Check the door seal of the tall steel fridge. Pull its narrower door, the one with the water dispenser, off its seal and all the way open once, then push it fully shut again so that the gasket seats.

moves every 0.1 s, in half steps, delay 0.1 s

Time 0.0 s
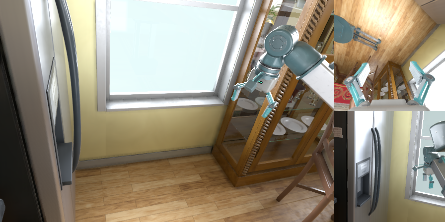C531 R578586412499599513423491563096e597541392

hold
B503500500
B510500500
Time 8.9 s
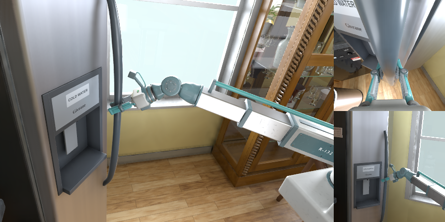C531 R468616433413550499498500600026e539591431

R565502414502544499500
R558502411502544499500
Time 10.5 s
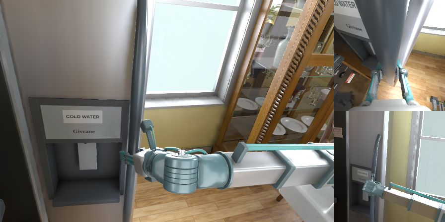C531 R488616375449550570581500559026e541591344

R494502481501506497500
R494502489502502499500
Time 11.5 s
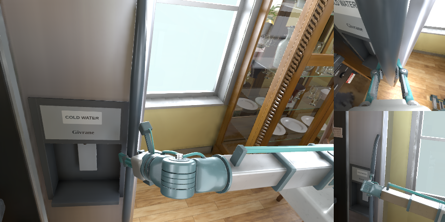C531 R488616375449549570581500559026e541591343

R497502602500458500500
R489502609502454499500
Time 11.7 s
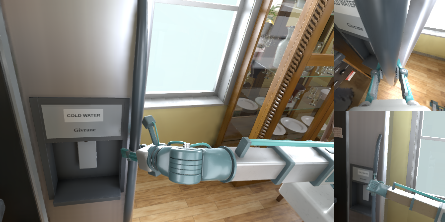C531 R489616381442550564574500568026e546591352

R481502611502454499500
R474502610502454499500
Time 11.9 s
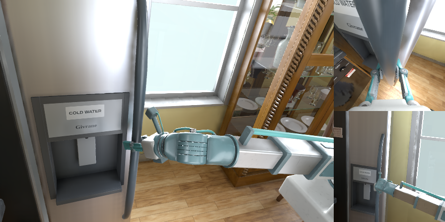C531 R489616391433550555563500577026e550592365

R466502608503454501500
R457504604503454501500
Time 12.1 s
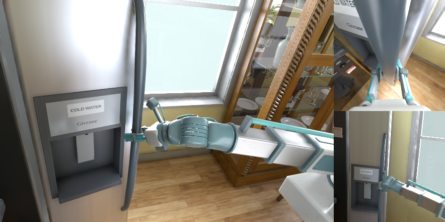C531 R487616400426551544551500586026e553591378

R450504600501454502500
R442504598500454500500
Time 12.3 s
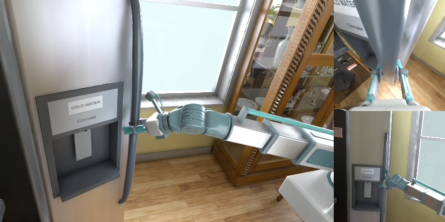C531 R484616410420550533538500592026e554592392

R436504595502454499500
R428504590502454499500
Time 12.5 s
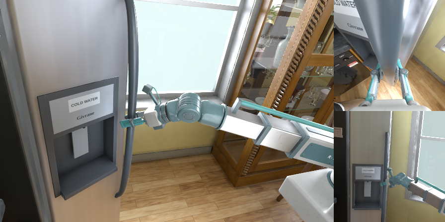C531 R480616418416550521524500597026e552592405

R423504584502454499500
R417504577502454499500
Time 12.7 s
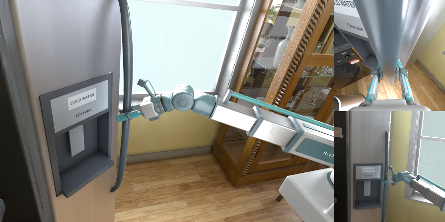C531 R474616426414550509510500599026e547591418

R411504571502452499500
R406504565500452500500
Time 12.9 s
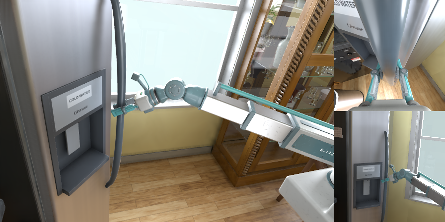C531 R468616433413550496496500600026e541591430

R401504557500452500500
R397504550500452500500
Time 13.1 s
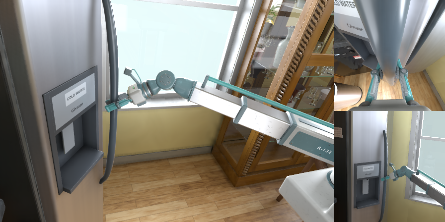C531 R460616439415550483481500598026e532591442

R395504542502452499500
R397504534502454499500
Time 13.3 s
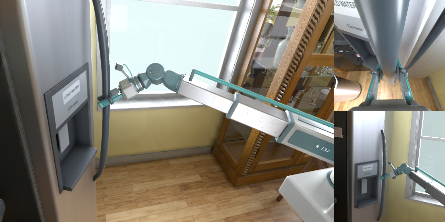C531 R452616444418550471467500594026e522591453

R403504523502458499500
R417504516501464502500
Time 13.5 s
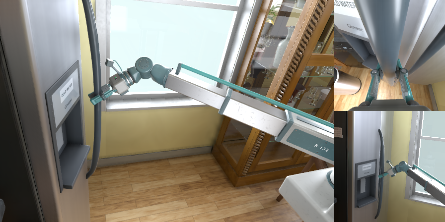C531 R443616447423550460454500589026e510591462

R430504509501470502500
R443504504501476502500
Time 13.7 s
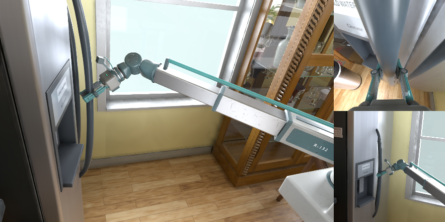C531 R435616449429550451443500582026e499590469

R454504503502482499500
R463504500502486499500
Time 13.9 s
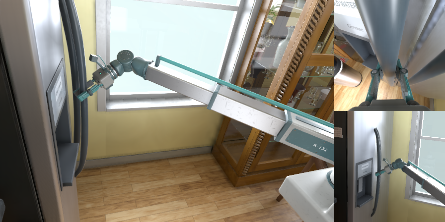C531 R430616450433549445437500577026e491590473

R470504498502490499500
R477504499503492501500
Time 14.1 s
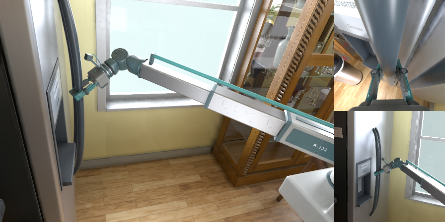C531 R426616450436550441433500574026e486590475

R486504496502492499500
R492504498
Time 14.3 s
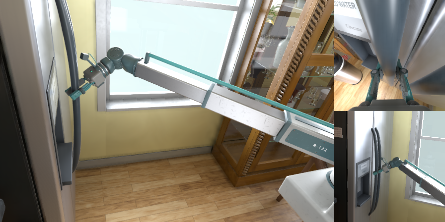C531 R423616450438550440430500572026e482590476

hold
R492504498501498502500
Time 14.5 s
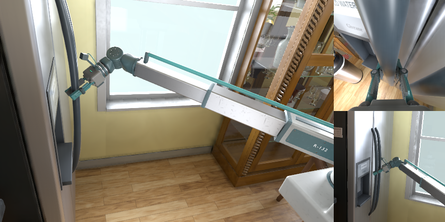C531 R423616450438550439430500571026e481590476

R493504499501498502500
hold
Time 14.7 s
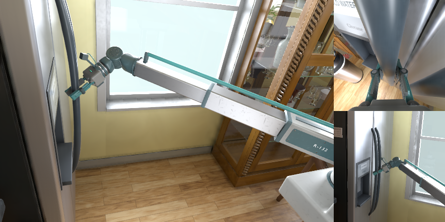C531 R423616450439550439429500571026e481590476

hold
R493502499501500502519
hold
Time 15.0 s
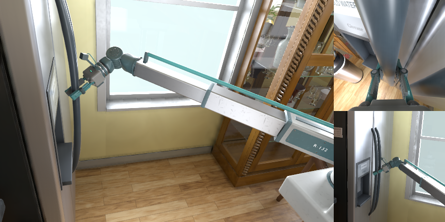C531 R423616450439550438429500570026e481590477

R494502501
R500502500502498499500
